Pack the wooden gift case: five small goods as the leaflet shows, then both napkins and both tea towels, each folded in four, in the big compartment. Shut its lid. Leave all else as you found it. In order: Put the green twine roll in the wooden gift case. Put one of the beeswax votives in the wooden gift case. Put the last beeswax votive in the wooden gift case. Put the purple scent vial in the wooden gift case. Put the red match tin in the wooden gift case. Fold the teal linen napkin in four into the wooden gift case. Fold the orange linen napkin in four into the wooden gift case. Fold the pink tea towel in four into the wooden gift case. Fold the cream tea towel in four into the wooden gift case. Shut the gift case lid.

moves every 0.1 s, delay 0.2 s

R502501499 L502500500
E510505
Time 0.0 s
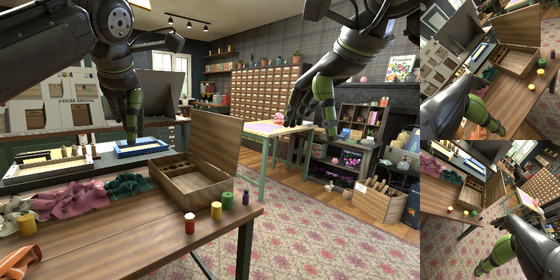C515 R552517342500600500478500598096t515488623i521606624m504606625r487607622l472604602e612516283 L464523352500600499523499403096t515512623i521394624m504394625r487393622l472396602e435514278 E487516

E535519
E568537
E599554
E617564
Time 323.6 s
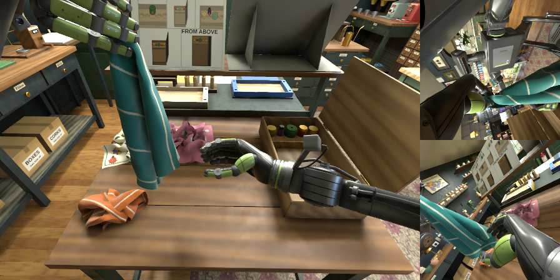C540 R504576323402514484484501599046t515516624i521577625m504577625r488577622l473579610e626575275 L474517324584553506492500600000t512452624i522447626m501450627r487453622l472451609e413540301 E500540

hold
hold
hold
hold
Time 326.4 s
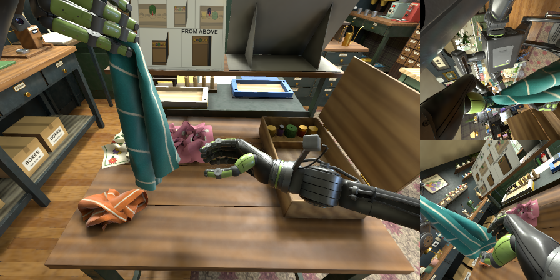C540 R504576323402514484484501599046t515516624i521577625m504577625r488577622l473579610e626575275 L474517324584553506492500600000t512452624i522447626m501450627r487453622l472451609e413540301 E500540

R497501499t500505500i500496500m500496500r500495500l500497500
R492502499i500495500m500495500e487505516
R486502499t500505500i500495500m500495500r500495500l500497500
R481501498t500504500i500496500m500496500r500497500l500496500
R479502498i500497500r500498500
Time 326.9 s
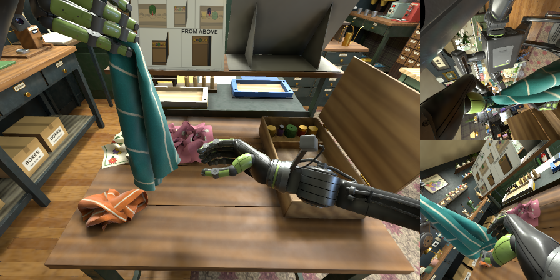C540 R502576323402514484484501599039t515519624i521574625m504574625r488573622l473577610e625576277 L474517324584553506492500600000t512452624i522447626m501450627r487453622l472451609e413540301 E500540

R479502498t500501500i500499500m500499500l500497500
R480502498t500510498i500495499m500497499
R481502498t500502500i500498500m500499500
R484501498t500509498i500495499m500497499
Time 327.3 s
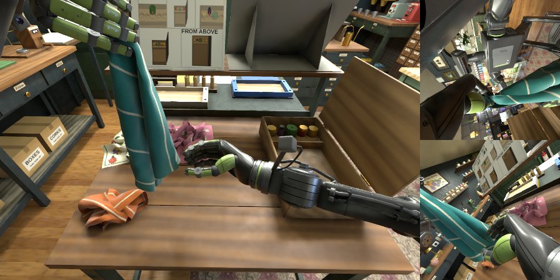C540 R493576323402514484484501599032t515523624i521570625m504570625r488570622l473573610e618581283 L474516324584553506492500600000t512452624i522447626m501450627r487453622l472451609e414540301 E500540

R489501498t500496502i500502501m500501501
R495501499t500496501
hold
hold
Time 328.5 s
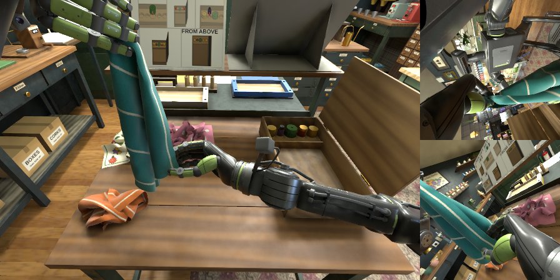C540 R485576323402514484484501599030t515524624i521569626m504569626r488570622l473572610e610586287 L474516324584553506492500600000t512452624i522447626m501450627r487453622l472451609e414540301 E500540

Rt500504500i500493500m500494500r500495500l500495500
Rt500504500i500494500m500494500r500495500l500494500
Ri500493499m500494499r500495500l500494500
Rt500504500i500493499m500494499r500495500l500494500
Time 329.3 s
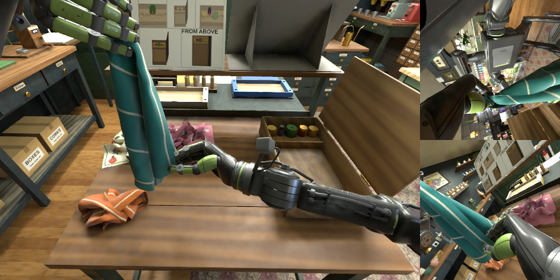C540 R485576323402514484484501599005t515534624i521553626m504555625r488558622l472558610e611586287 L474516324584553506492500600000t512452624i522447626m501450627r487453622l472451609e414540301 E500540

Rt500505500i500495499m500495500r500495500l501494499
Rt500506500m500495500r500495500
Rt500505499i499497499m500498499r500495500
Rt502518494i498490496m500494497l500499500
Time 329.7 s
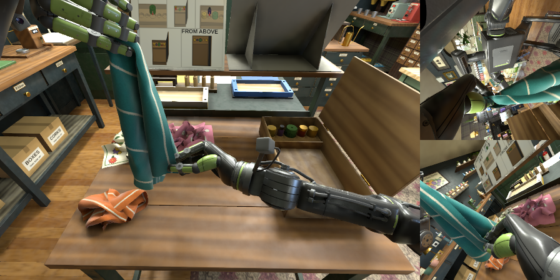C540 R485576323402514484484501599000t515536625i522550626m504551626r488551622l472550609e611586287 L474516324584553506492500600000t512452624i522447626m501450627r487453622l472451609e414540301 E500540

Rt503529488i498484493m501491495
Rt504535484i498481491m501490495
hold
hold
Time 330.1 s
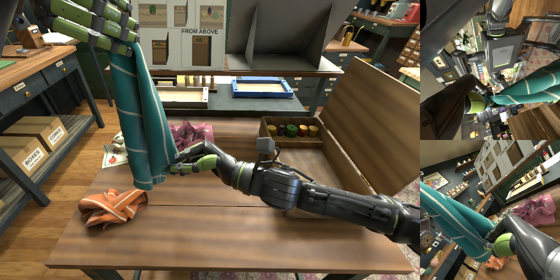C540 R485576323402514484484501599000t514537625i519550625m505550626r488547622l472549609e611586287 L474516324584553506492500600000t512452624i522447626m501450627r487453622l472451609e414540301 E500540

hold
hold
hold
hold
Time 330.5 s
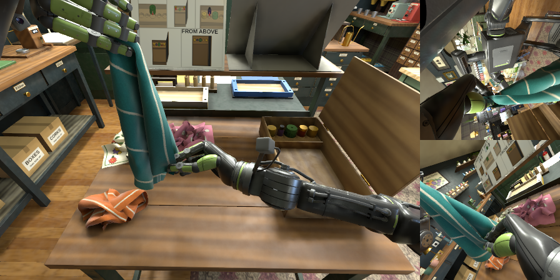C540 R485576323402514484484501599000t515537626i521550625m505549626r488547622l473549609e611586287 L474516324584553506492500600000t512452624i522447626m501450627r487453622l472451609e414540301 E500540

hold
hold
hold
hold
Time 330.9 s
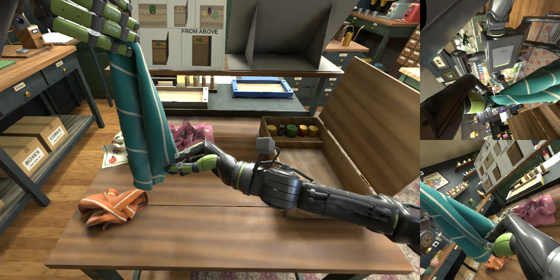C540 R485576323402514484484501599000t515537626i521550625m505549626r488547622l473549609e611586287 L474516324584553506492500600000t512452624i522447626m501450627r487453622l472451609e414540301 E500540

hold
hold
hold
hold
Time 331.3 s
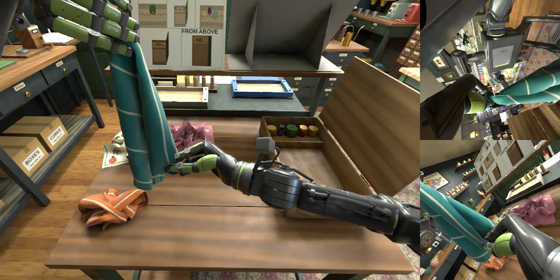C540 R485576323402514484484501599000t515537626i521550625m505549626r488547622l473549609e611586287 L474516324584553506492500600000t512452624i522447626m501450627r487453622l472451609e414540301 E500540

hold
R508497502501500497500e499482510 L501502501499498501500
R516492506502500493500 L500503504497495502500
R524487510502500489500 L499504508495493503500
R530485512502499486500 L498506511494491504500
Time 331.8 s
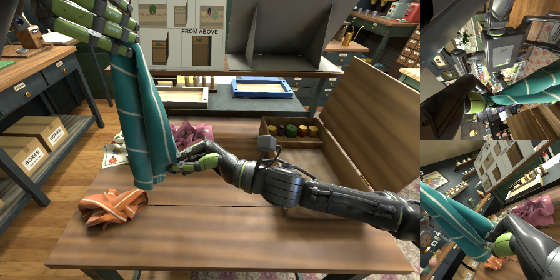C540 R487576324403517485484500599000t515537625i521550625m505549626r488547622l473549609e612584288 L474517325584554508490501599000t512452624i522447626m501450627r487453622l472451609e413540301 E500540

R533482513503499485500 L498506512494490505500
R533481514503500485500 L498505512494489504500
R532481514503500485500 L498506511493489504500
R531480514503500485500 L498508511493489504500
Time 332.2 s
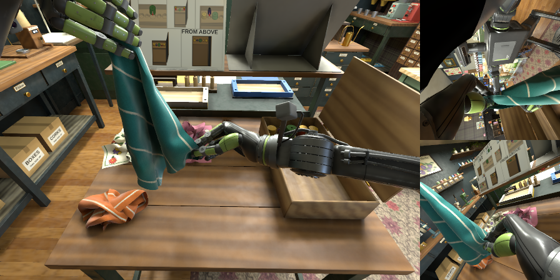C540 R499570329408536485484500599000t515537625i521550625m505549626r488547622l473549609e621559286 L472519330579560514476509597000t512452624i522447626m501450627r487453622l472451609e412540300 E500540

R528481514503500485500e495451492 L499509512493490504500
R525483513503500485500 L500511512491490503500
R521484513502500485500 L501514513489491502500e495504498
R518485512502499486500 L501517514488492501500e495505498
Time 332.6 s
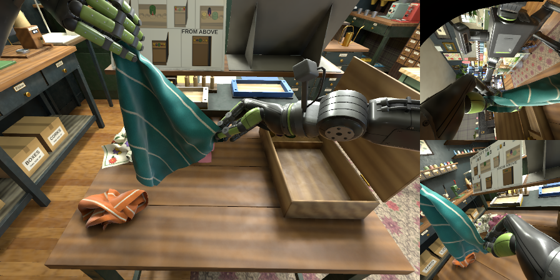C540 R512563336418556488484499599000t515537625i521550626m505549626r488547622l473549609e624536279 L471523336573566519461518590000t512452624i522447626m501450627r487453622l472451609e411540300 E500540

R515486512502499486500 L501518514487492501500
R513487512502500486500 L501519513487491500500
R512486512503500486500 L501520513487491500500
R512487512503500486500 L501520513487492500500
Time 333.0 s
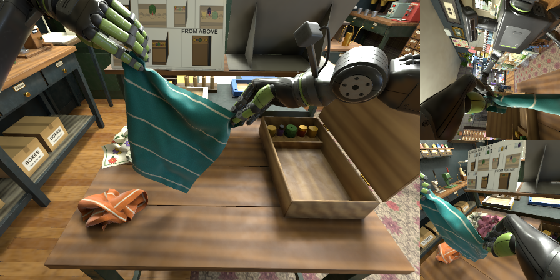C540 R519557341432572489484500599000t515537625i521550626m505549626r488547622l473549609e623529278 L471530342570570515450533580000t512452624i522447627m501450627r487453622l472451609e411542300 E500540

R513487512503500486500 L502520513488492501500
R513487512502500486500 L502520513488492501500
R513487512502500487500 L502520513487492501500
R512488511502500487500e478478508 L502520512487492500500
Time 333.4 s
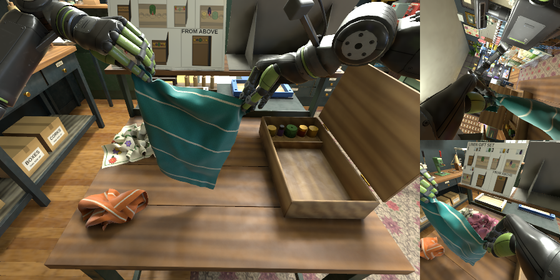C540 R525551347448585492484500599000t515537625i521550626m505549626r488547622l473549609e619523280 L471538348568573510440546566000t513452624i522446627m501450627r487453622l472451609e411547300 E500540

R510490509502500489500m500491495 L502516509490493500500
R507493506502501492500 L501512506493495500500
R505498503501501496500 L501506503
L502502500499499501500
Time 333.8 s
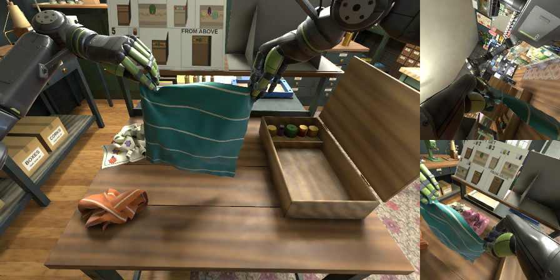C540 R529547352464593494484500599000t515537625i521550626m504548625r488547622l473549609e613517281 L471546353567574504434556550000t513452624i522446627m501451627r487453622l472451609e411551301 E500540

hold
hold
R501500499
hold
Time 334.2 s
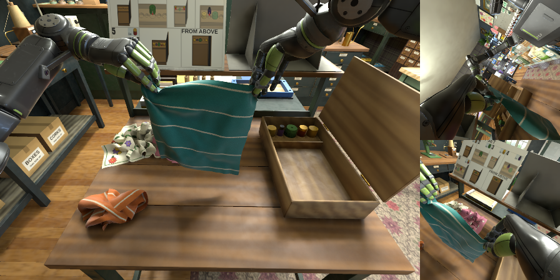C540 R530546353466594495484500599000t515537625i521550626m504548625r488547622l473549609e612516282 L471547354566575504433557548000t513452624i522446627m501451627r487453622l472451609e412552301 E500540

hold
hold
hold
hold
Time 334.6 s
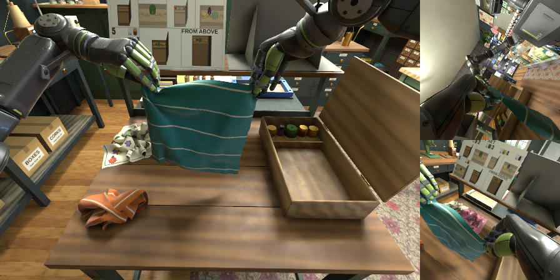C540 R530546353466594495484500599000t515537625i521550626m504548625r488547622l473549609e612516282 L471546354566575504433557548000t513452624i522446627m501451627r487453622l472451609e412552301 E500540

hold
hold
hold
hold
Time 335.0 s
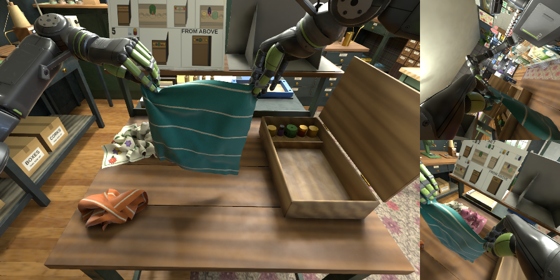C540 R530546353466594495484500599000t515537625i521550626m504548625r488547622l473549609e612516282 L471546354566575504433557548000t513452624i522446627m501451627r487453622l472451609e412552301 E500540

hold
hold
hold
hold
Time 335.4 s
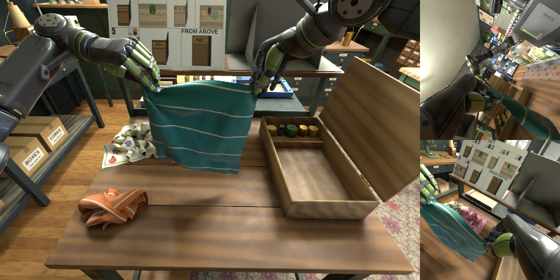C540 R530546353466594495484500599000t515537625i521550626m504548625r488547622l473549609e612516282 L471546354566575504433557548000t513452624i522446627m501451627r487453622l472451609e412552301 E500540

hold
hold
hold
hold
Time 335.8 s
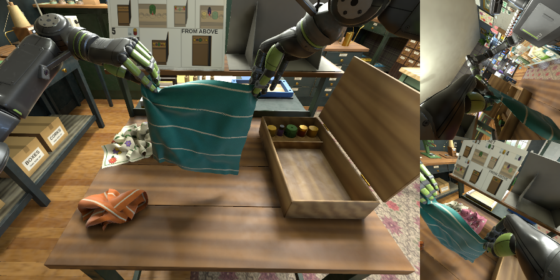C540 R530546353466594495484500599000t515537625i521550626m504548625r488547622l473549609e612516282 L471546354566575504433557548000t513452624i522446627m501451627r487453622l472451609e412552301 E500540

hold
hold
hold
hold
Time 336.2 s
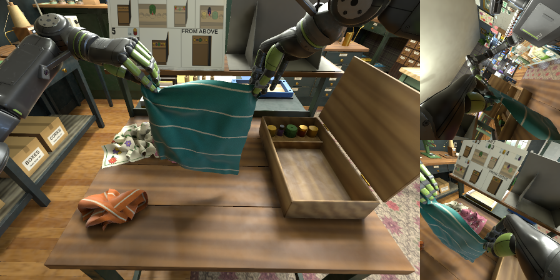C540 R530546353466594495484500599000t515537625i521550626m504548625r488547622l473549609e612516282 L471546354566575504433557548000t513452624i522446627m501451627r487453622l472451609e412552301 E500540

hold
hold
hold
hold
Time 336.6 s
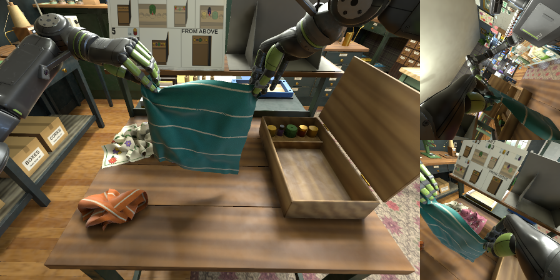C540 R530546353466594495484500599000t515537625i521550626m504548625r488547622l473549609e612516282 L471546354566575504433557548000t513452624i522446627m501451627r487453622l472451609e412552301 E500540

R504505499 L503506499
R506510500 L506513499
R509515501 L508521500e496508498
R510519502 L509527501500500499500
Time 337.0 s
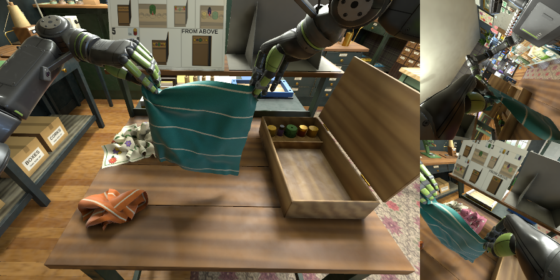C540 R531547353466594495484500599000t515537625i521550626m504548625r488547622l473549609e613516282 L471548354566575504433557548000t513452624i522446627m501451627r487453622l472451609e412552301 E500540

R511521502 L510529502
R511521502 L510530502
R511520500 L510529500
R510520498500499499500 L509529497
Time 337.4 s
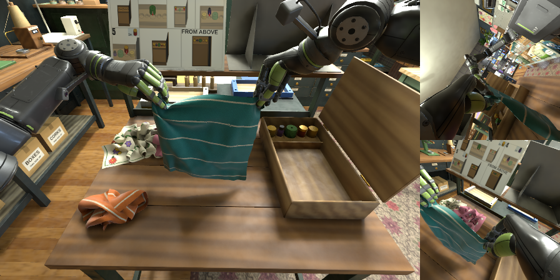C540 R534556354466594495484500599000t515537625i521550626m504548625r488547622l473549609e616520281 L475559355567574504434558548000t513452624i522446627m501451627r487453622l472451609e411558301 E500540

R508522494500499498500 L507528493
R506524490499500498500e497499502 L505527489
R504525486498500497500 L503525485
R502524483497500497500 L501523482
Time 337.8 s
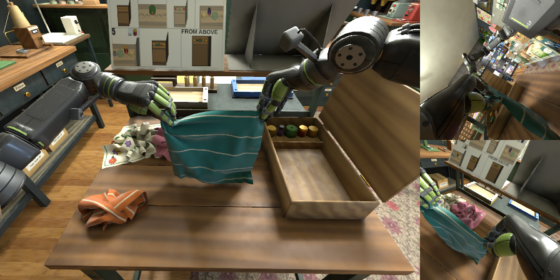C540 R538565353468594494483501599000t515537625i521550626m504548625r488547622l473549609e618524280 L478572353567574504434558548000t513452624i522446627m501451627r487453622l472451609e411565300 E500540

R501524481497500497500 L501522480
R501524481498500497500 L501522480
R501524480498500496500 L501522480
R501524480497500496500 L501521480
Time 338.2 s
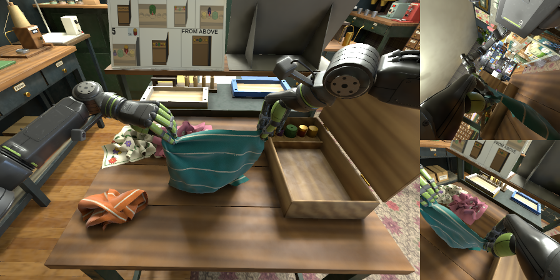C540 R538575346472596490483505599000t515537625i521550626m504548625r488547622l473549609e620526279 L478581346567574504434557548000t513452624i522446627m501451627r487453622l472451609e405572294 E500540

R501523479497500497500e494496505 L501521478500500501500
R501522478497500498500e494496505 L501520478500499503500
R501520478498499497500e494497506 L501518477500499504500
R501521477497499497500e494498507 L501518477500499503500
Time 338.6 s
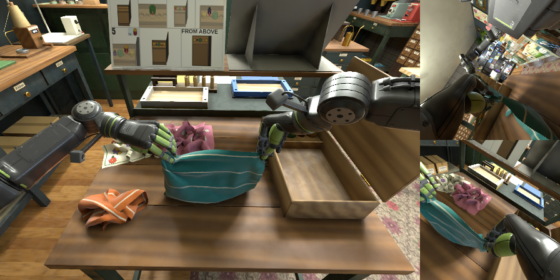C540 R538584337477596487484509598000t515537625i521550626m504548625r488547622l473549609e622527279 L478590337566575504433557548000t513452624i522446627m501451627r487453622l472451609e400578288 E500540

R501521477497499497500e494498507 L501518476500499503500
R501521477497500498500e492498508 L501518476500499504500
R501520477497500498500 L501517476500499504500
R501520477497500497500 L502517477499499504500
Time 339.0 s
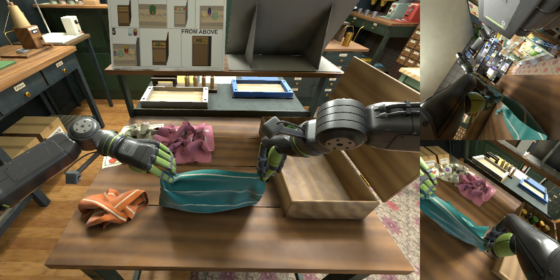C540 R538593328481597483483514598000t515537625i521550626m504548625r488547622l473549609e623528278 L478598328562578506429553547000t513452624i522446627m501451627r487453622l472451609e394579280 E500540

R501521477497499497500 L502518477499499504500
R501521478498499497500 L501517477500499503500
R501516482498500498500 L501514481500499503500
R501512486 L501510486500500502500
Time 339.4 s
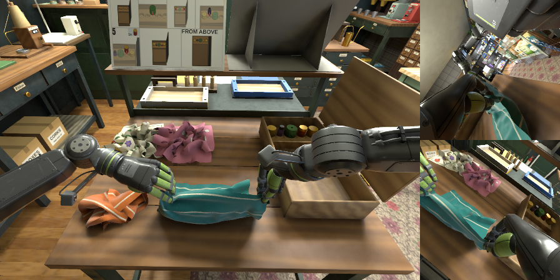C540 R538602318485597479484519597000t515537625i521550626m504548625r488547622l473549609e623530279 L478605318558581506426549545000t513452624i522446627m501451627r487453622l472451609e390580274 E500540

R501507493499500499500 L501506492
R502503497
hold
hold
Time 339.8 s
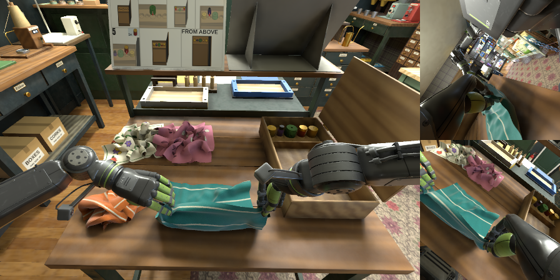C540 R538606313487596477484521597000t515537625i521550626m504548625r488547622l473549609e622532280 L478609313556583507425548545000t513452624i522446627m501451627r487453622l472451609e387580270 E500540

hold
hold
R501500501 L501501500
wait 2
R502501499
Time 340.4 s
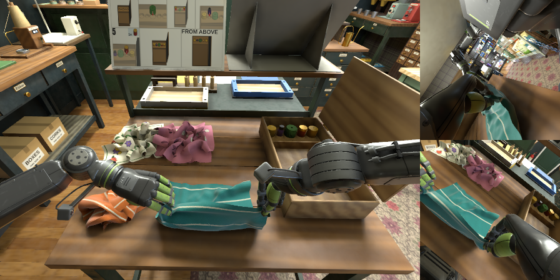C540 R538605314487596477484521597000t515537625i521550626m504548625r488547622l473549609e622532281 L478609314556582506425548545000t513452624i522446627m501451627r487453622l472451609e387580270 E500540

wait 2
R501499497499500500500 L501498498
R501496494498500500500 L501495497
R501492491496500500500 L501492495
R502490489495500500500 L501490494500500501500
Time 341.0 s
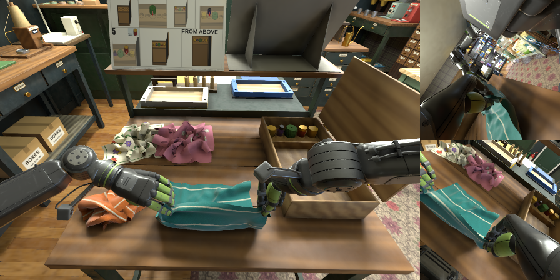C540 R538605313487596476484522596000t515537625i521550626m504548625r488547622l473549609e622531280 L478608313556583506425548545000t513452624i522446627m501451627r487453622l472451609e387580270 E500540

R501490488494500499500e491483504 L501489494
R501490488494500499500 L501489494
R501490488494500499500 L501489494
R501490488494500500500 L501490494
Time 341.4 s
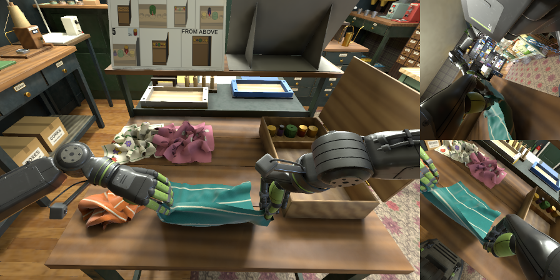C540 R537600308488594469485529594000t515537625i521550626m504548625r488547622l473549609e622528279 L478604311555583506424547545000t513452624i522446627m501451627r487453622l472451609e386578269 E500540

R501491490496499500500 L502492494
R502494493497500500500 L501494496
R502498496498500500500 L501497498
hold
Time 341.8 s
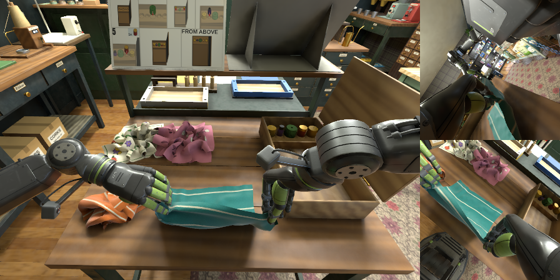C540 R537596304488592462485536592000t515537625i521550626m504548625r488547622l473549609e622526278 L478600309555583506424547545000t513452624i522446627m501451627r487453622l472451609e385577268 E500540

hold
L501500499500499501500
hold
R501503501 L501502499
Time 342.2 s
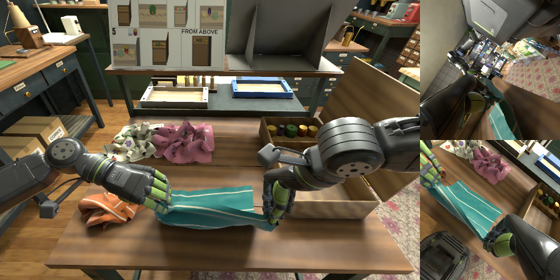C540 R537595303488591461485537592000t515537625i521550626m504548625r488547622l473549609e622526277 L478599309555583506424547545000t513452624i522446627m501451627r487453622l472451609e385576268 E500540

R500506504500500499500 L501505499500498502500
R500511508501501499500 L500509499499497503500
R499516511502501499500 L499512499498495504500
R499518513502501498500 L499513500498494505500
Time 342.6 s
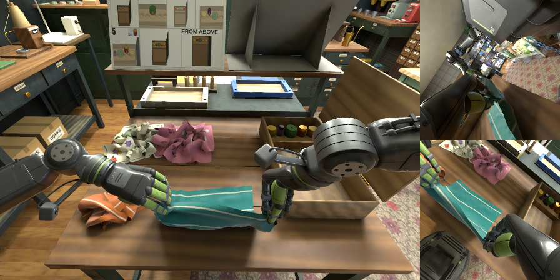C540 R537597305489591461485537592000t515537625i521550626m504548625r488547622l473549609e621526278 L477600309553584508422545543000t513452624i522446627m501451627r487453622l472451609e384576268 E500540

R499518516502502498500 L499513503498494506500
R499516518502501498500 L499512507498494506500e497493498
R499513519501501498500 L500511511498494505500e499495501
R500512520500501498500 L500509514497494505500
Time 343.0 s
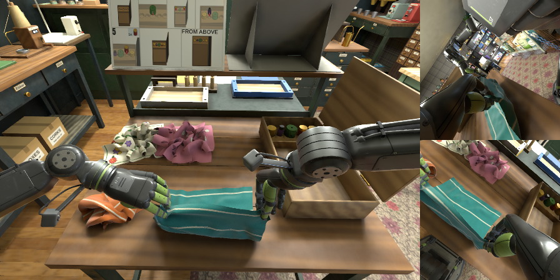C540 R536604311491593464488535593000t515537625i521550626m504548625r488547622l473549609e618528284 L476606310546588509416541535000t513452624i522446627m501451627r487453622l472451609e384575266 E500540

R500510521499500498500e479497518 L501509516497494505500
R500510522499500498500e479497517 L501509518498494505500
R500509522500500498500e478499517 L501509519498494504500
R500510520500501498500 L501509518497494504500
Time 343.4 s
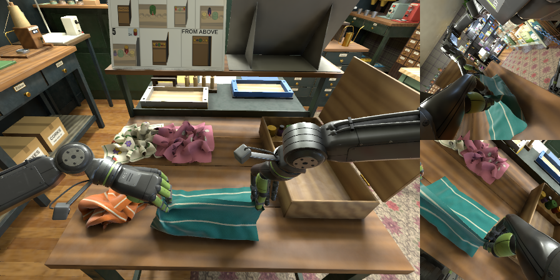C540 R535609320494593463489537592000t515537625i521550626m504548625r488547622l473549609e613529289 L475610317539592509410536526000t513452624i522446627m501451627r487453622l472451609e385575270 E500540

R501511520499501498500 L501509517497495505500
R501513520499500498500 L500511517497495505500
R500514519500500498500 L501513518496494504500
R500515518500501497500 L501514517496494504500
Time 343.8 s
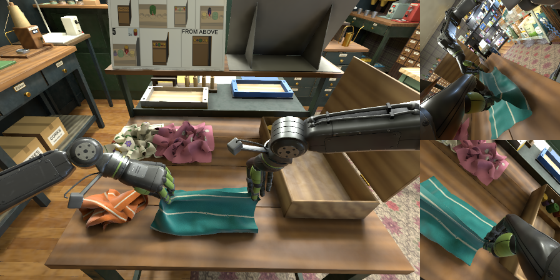C540 R535613329497592461492538592000t515537625i521550626m504548625r488547622l473549609e608531294 L475614325532594508406531518000t513452624i522445627m501451627r487453622l472451609e389576275 E500540

R501516517499500497500 L501514516496495504500
R501517517499500498500 L500514516496495504500
R501517517500500498500 L500515516496495503500
R500515515500500498500e479504512 L501513513496496503500
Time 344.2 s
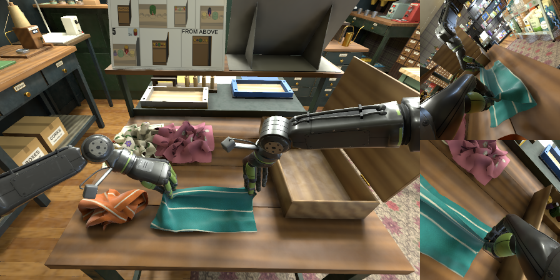C540 R535620337500592460493540591000t515537625i521550626m504548625r488547622l473549609e602535299 L475620333526596504404526508000t513452624i522445627m501451627r487453622l472451609e393578279 E500540

R501512511500501498500 L501510510497497503500
R501508507 L501506506499497502500
R501504502500500500500 L501503502
hold
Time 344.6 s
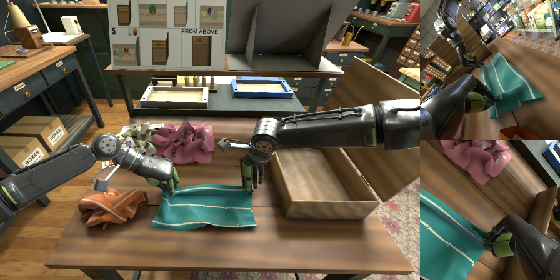C540 R535625343503591459495541591000t515537625i521550626m504547625r488547622l473549609e597538303 L474625338522597500403522502000t513452624i522445627m501451627r487453622l472451609e397579283 E500540

hold
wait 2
R502501499t503530487i499484493m501495497r499502500l499502501 L501505497t505477489i498520492m503509495r500498500l500498500
R503502499t502514494i500497498m500505499r499509501l499507501 L500508496t504494496i499508496m502499497r500493500l499492501
Rt501496498i501511501m500512500r500514500l499517501 L500506497t503515501i501493500m501487500r499483500l499481501
